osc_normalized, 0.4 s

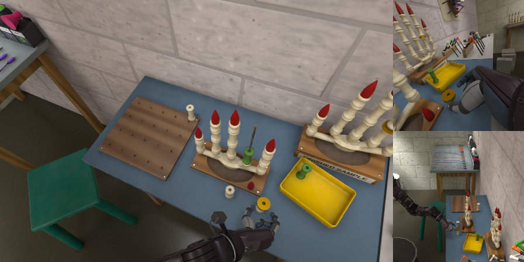R 388 -579 55, 75 -33 -57, -41 -91 0, 23, tips 12 15 104, 12 64 105, 5 37 62, -8 34 55, -18 33 49. Base. Camera 270 -460 672, 51 4 -86, -6 -100 -8

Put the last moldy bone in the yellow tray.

[-0.055, 0.021, 0.092, 0.000, 0.000, 0.000, 0.42, 0.000, 0.000, 0.000, 0.000, 0.000, 0.000, 0.000, 0.000, 0.000, 0.000, 0.000, 0.000, 0.000, 0.000, 0.000, 0.000, 0.000, 0.000]
